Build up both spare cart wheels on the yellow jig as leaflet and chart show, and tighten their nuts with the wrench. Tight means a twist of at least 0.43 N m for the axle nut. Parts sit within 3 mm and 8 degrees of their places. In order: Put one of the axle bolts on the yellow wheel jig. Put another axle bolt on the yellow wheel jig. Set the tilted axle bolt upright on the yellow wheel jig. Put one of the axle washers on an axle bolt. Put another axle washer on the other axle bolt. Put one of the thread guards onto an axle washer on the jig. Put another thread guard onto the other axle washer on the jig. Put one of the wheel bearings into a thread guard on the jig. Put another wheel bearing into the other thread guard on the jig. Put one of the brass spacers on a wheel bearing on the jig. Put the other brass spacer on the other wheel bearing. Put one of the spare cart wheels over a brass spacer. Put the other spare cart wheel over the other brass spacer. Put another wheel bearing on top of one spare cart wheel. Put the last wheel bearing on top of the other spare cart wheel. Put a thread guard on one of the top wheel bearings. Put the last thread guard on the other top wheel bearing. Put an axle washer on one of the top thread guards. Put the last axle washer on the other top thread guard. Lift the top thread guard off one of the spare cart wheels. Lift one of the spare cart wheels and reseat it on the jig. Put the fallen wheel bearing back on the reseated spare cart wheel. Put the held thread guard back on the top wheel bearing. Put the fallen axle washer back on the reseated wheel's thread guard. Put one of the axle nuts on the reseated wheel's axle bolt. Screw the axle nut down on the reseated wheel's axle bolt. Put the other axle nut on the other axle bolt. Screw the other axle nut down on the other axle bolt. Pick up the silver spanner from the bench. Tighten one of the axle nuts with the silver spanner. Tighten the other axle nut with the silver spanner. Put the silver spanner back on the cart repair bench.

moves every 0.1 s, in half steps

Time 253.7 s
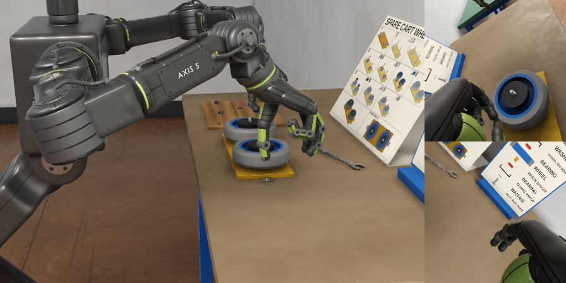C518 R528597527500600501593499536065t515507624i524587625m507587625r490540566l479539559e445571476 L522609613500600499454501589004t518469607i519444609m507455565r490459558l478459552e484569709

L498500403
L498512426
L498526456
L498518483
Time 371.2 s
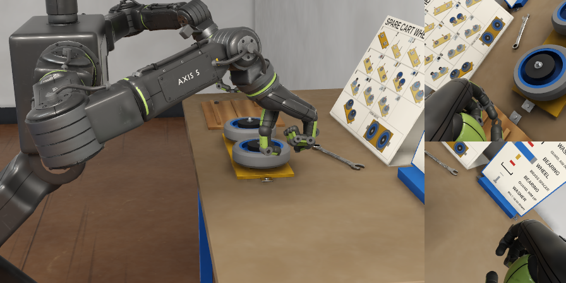C518 R528600527500600501593499536013t518527607i517567607m507543574r490540566l478539559e445573476 L509610671503600500404503527002t518466606i519443608m506455562r490457555l478458551e438571739

L518498433498424499500
L520496430498420499500
L521496426500416500500
L518498423500414500500e644456366
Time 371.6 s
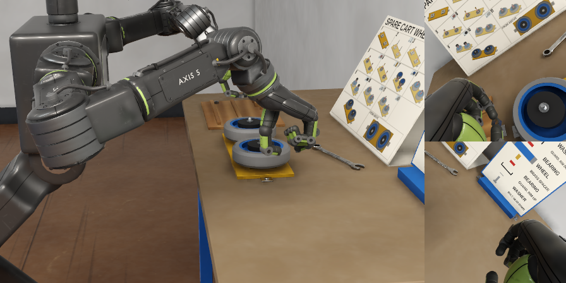C518 R528600527500600501593499536013t518527607i517567607m507543574r490540566l478539559e445573476 L514610656503600500405503469002t518466606i519443608m506455562r490457555l478458551e470568723

L517500425500416500500e612428359
L513506442500432500500e571432383
L507514460500452500500e539454415
L503512482500474500500e519476452
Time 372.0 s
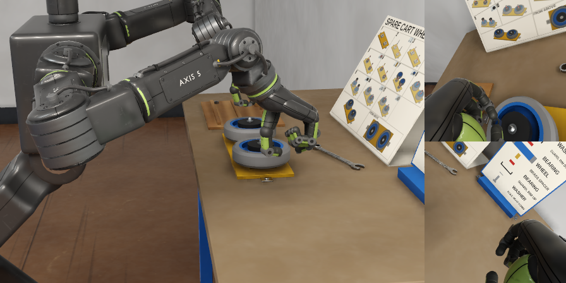C518 R528600526500600501593499535013t518527607i517567607m507543574r490540566l478539559e445573476 L517612642503600503432504426002t518466606i519443608m506455562r490457555l478458551e488555698

hold
hold
hold
L497516500e501496496
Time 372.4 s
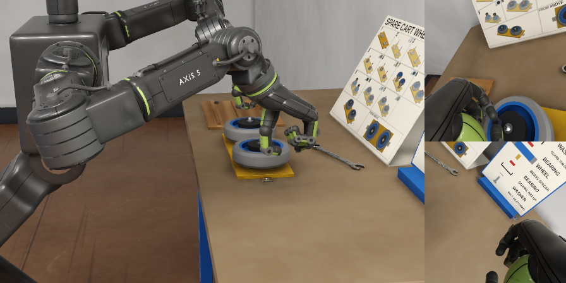C518 R528600527500600501593499536013t518527607i517567607m507543574r490540566l478539559e446573476 L517612642502600503435504424002t518466606i519443608m506455562r490457555l478458551e488555696

L497530500e502490491
L497528500e502490491
L499518502e500492493
L498508503e500496497
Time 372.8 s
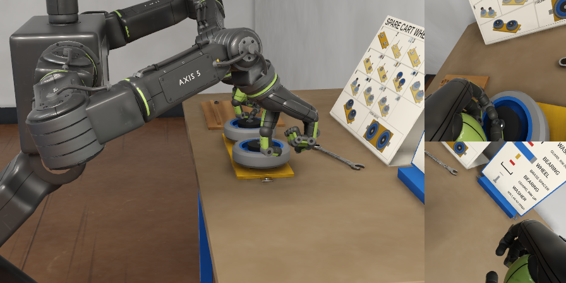C518 R528600526500600501593499536013t518527607i517567607m507543574r490540566l478539559e445573476 L517618642502600503435504424002t517466606i519442608m506455562r490457555l478458551e489553695

hold
hold
hold
L499500502500504500500e498492503
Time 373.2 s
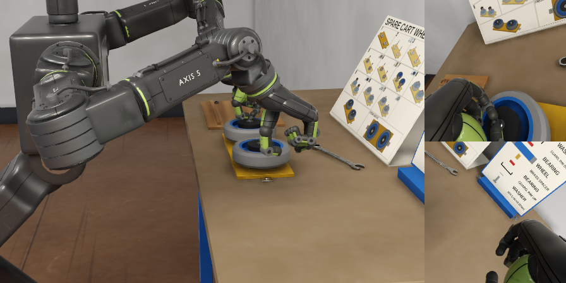C518 R528600527500600501593499536013t518527607i517567607m507543574r490540566l478539559e445573476 L517618642502600503435504424002t518466606i519442608m506455562r490457555l478458551e488552695

L499500502500514500500e492480504
L499500502500532500500e484476518
L499500502500550500500
L500500503500580500500
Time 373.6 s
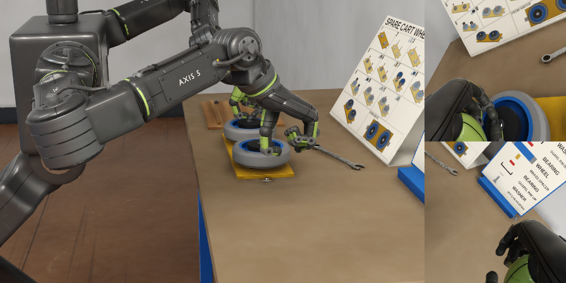C518 R528600526500600501593499536013t518527607i517567607m507543574r490540566l478539559e445573476 L517618642503600502415503447002t518466606i519442608m506455562r490457555l478458551e485549699

L500500503499604502500
L500500503498610499500
L500500500498608499500
L500500500498596499500e439518561
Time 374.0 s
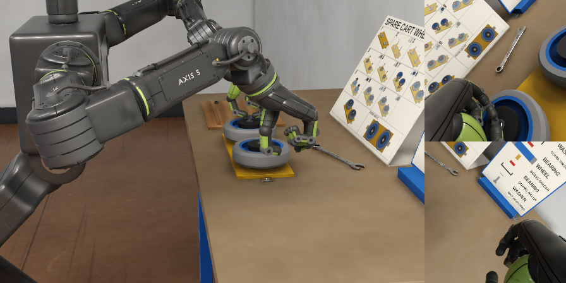C518 R528600527500600501593499536013t518527607i517567607m507543574r490540566l478539559e445573476 L518619642503600499403503524003t518466606i519442608m506455562r490457555l478458551e471554719

L500502500498582499500
L500502500500576500500
L500500500500572500500
L500500500498566499500
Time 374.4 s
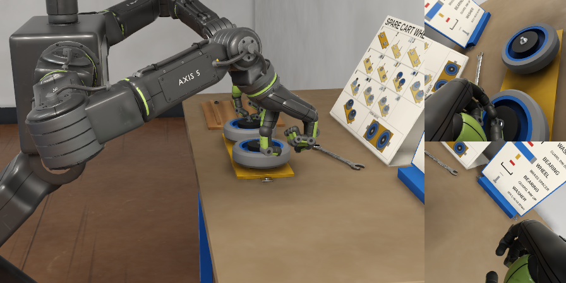C518 R528600527500600501593499536013t518527607i517567607m507543574r490540566l478539559e445573476 L518619641502600498431503572002t518466606i519442608m506455562r490457555l478458551e464555725

L500500500498564499500
L500500500498566499500e513556502
L500500500500574500500e526584495
L499500502500584500500
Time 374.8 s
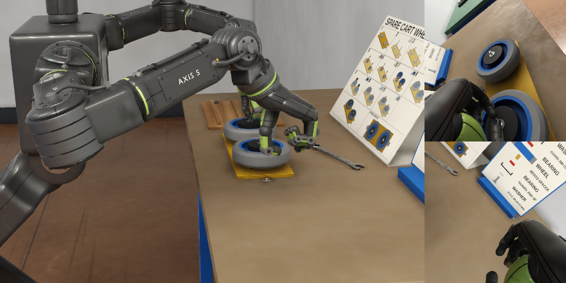C518 R528600527500600501593499536013t518527607i517567607m507543574r490540566l478539559e445573476 L518619641501600497477503597002t518466606i519442608m506455562r490457555l478458551e467566726

L498500499500592500500
L497500498500604500500
L497500498500614500500
L496500499500618500500e575510414
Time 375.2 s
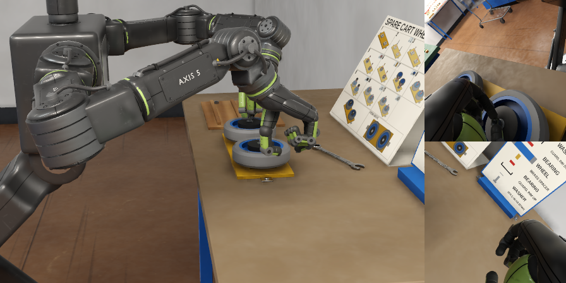C518 R528600527500600501593499536013t518527607i517567607m507543574r490540566l478539559e445573476 L518619640498600497553504585002t518466606i519442608m506455562r490457555l478458551e479573714

L494500498500616500500
L493500500503616500500e558492403
L494500501503618500500e549468405
Re498496499 L494500501501618498500e534432408
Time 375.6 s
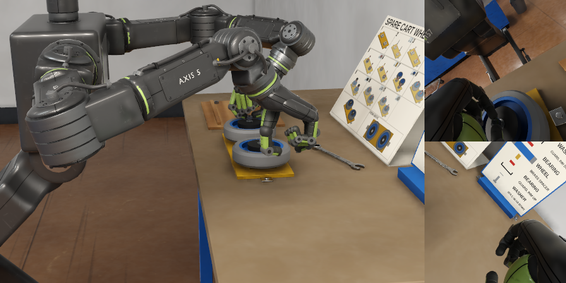C518 R528600527500600501593499536013t518527607i517567607m507543574r490540566l478539559e445572476 L517619640496600498599504514003t518466606i519442608m506455562r490457555l478458551e491571695

L496500502501610498500e521416418
L496498505503588500500e508430436
L498498506503558500500t500495498i501508496e503456460
L498498506503528500500
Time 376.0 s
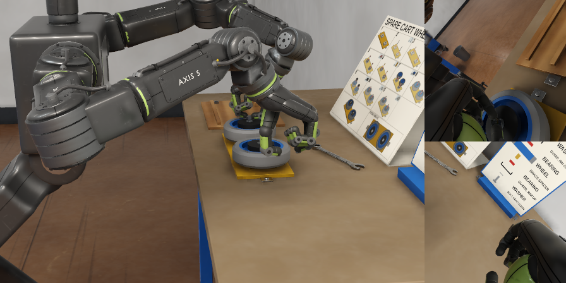C518 R528600526500600501593499535013t518527607i517567607m507543574r490540566l478539559e445572476 L517619640496600501590504458003t518466606i518443608m506455562r490457555l478458551e494556682

Lt500497499i501506497
L499498502501500498500t500498500i501504498m500500501r500500501
Lm500501503r500501502l501501501
L499498502500498497500t500499500i501502499m500500501r500501501l500500501
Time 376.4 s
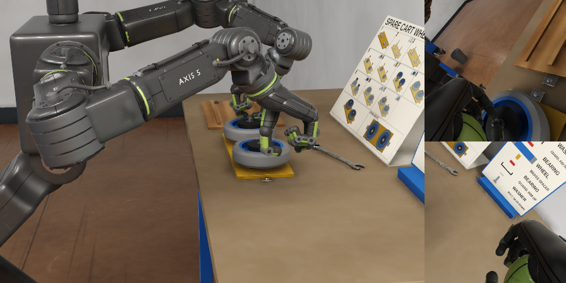C518 R528600527500600501593499536013t518527607i517567607m507543574r490540566l478539559e445572476 L517619640497600502591504458003t518467607i519443608m506456564r490457557l478459552e494556682

L498498503499492494500i500501500m500500499r500500499l500499500
L499498504498482493500t500502500i499498500l500499499e495492514
L500498503498464496500t500504501i499496500r500499499
L499498502498442499500t500504501
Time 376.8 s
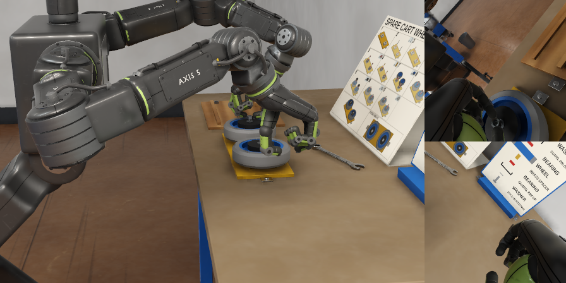C518 R528600527500600501593499536013t518527607i517567607m507543574r490540566l478539559e445572476 L517619641500600500597500477007t518470607i518440608m506455563r490457556l478458551e493555685

L499500502500416500500t500501500i500497500e486504542
L499498502500398500500t500499499i500497500m500501505r500501502l500501501
L500496500500392500500m500501506r500502506l501503504e468496569
L500498503498392499500m500500506r500502504l501502506
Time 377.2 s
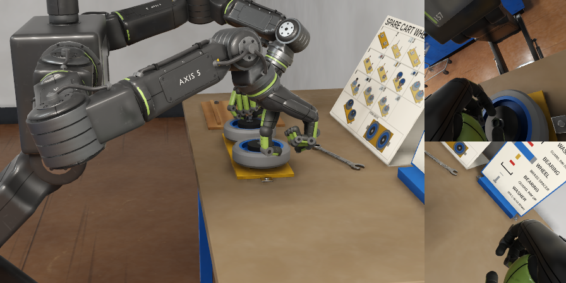C518 R528600527500600501593499536013t518527607i517567607m507543574r490540566l478539559e445573476 L517619640500600501586500551008t518469607i518436608m506456568r490459560l478460554e489556696

L500498503498392499500m500500506r500503504l500501503
L500498503498392499500m500500505r500502504l500500502
L500498503500392500500i500501499m500500504l500500502
L500498503500392500500
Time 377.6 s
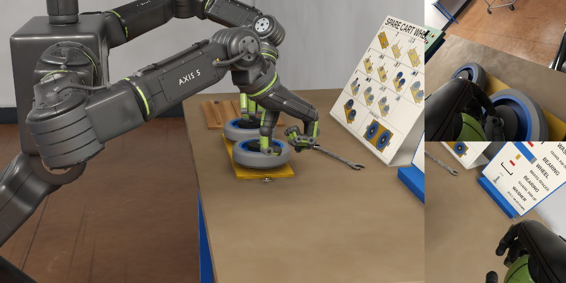C518 R528600527500600501593499536013t518527607i517567607m507543574r490540566l478539559e445573476 L518619641499600501522499598008t518469606i518437608m506456574r490461564l478461557e477554713

L498498503498396499500r500499502l500500502e440454543
L498496503498406499500
L498496503498430499500l501500501
L497498500498454499500e481446486
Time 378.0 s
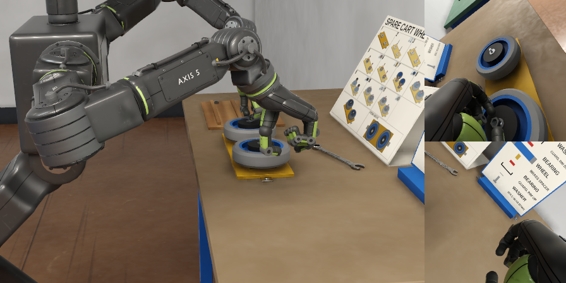C518 R528600527500600501593499536013t518527607i517567607m507543574r490540566l478539559e445572476 L518619641499600500462500592008t518469606i518437608m506456574r490460566l479461559e467543719

L500498500500464500500
L499498502500466500500
L499498502500466500500
L498498503500466500500e493446460
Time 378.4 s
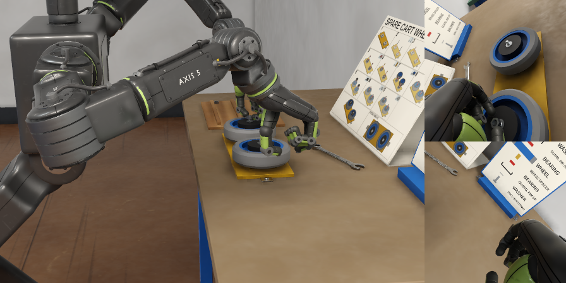C518 R528600527500600501593499536013t518527607i517567607m507543574r490540566l478539559e445572476 L518619642499600500439499579008t518469606i518437608m506456574r490460566l479461559e464530711

L498498503500466500500e494472478
L498498503500464500500e497486490
L498498503500464500500e500496497
L499498504500464500500e503512510
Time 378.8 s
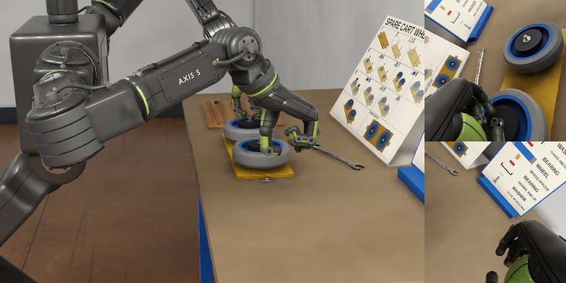C518 R528600527500600501593499536013t518527607i517567607m507543574r490540566l478539559e445572476 L518619642499600500421499561008t518469606i518437608m506456574r490460566l479461559e463526709

L500500503500462500500e507528520
L500498503501462498500e513534520
L499498504501444498500e522540514
L496498505500420500500e537534491
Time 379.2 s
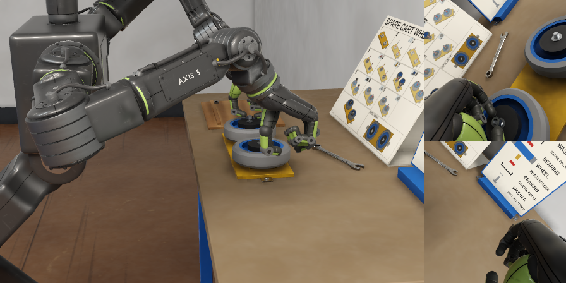C518 R528600527500600501593499536013t518527607i517567607m507543574r490540566l478539559e445572476 L518619642499600501404499527008t518469606i518437608m506456574r490460566l479461559e466534712

L496498505498402499500e551520459
L498498503500394500500
L496500502500390500500
L496500502501390498500e552486401
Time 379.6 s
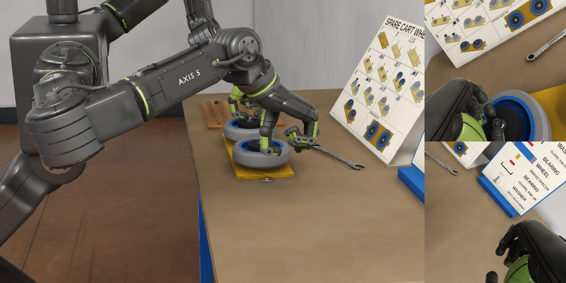C518 R528600526500600501593499536013t518527607i517567607m507543574r490540566l478539559e445572476 L517619643500600499413500451008t518469606i518437608m506456574r490460566l479461559e478535700

L496500502502390501500
L496498502502390501500
L494500501502390501500e531512428
L496500499500392500500
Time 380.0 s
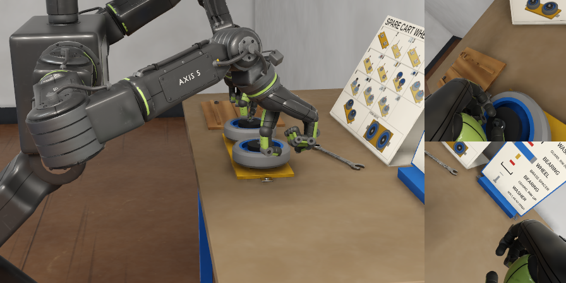C518 R528600527500600501593499536013t518527607i517567607m507543574r490540566l478539559e445572476 L517619642501600501478501403008t518469606i518437608m506456574r490460566l479461559e486536682

L496498499499404502500
L496498499499424502500e512510471
L497498500500452500500e504496475
L499498502500480500500
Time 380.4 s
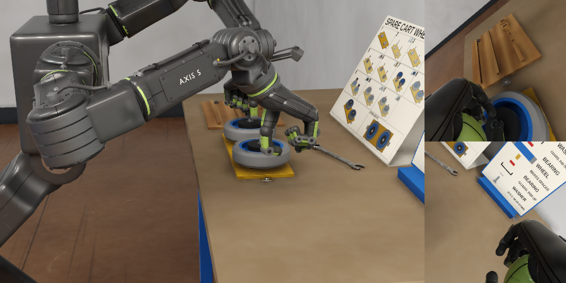C518 R528600527500600501593499536013t518527607i517567607m507543574r490540566l478539559e445572476 L517619642500600501526501403008t518469606i518437608m506456574r490460566l479461559e489538676

hold
hold
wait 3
L496500502
hold
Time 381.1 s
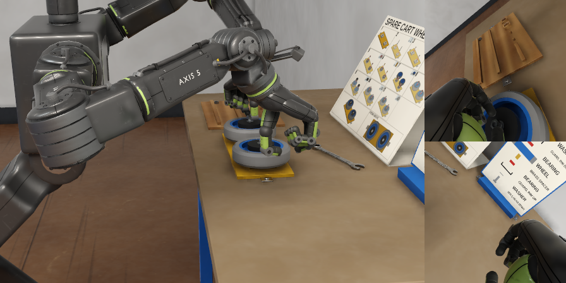C518 R528600527500600501593499536013t518527607i517567607m507543574r490540566l478539559e445572476 L517619642500600501526501403008t518469606i518437608m506456574r490460566l479461559e489538675

hold
L498498503t499499500
hold
Li500505500
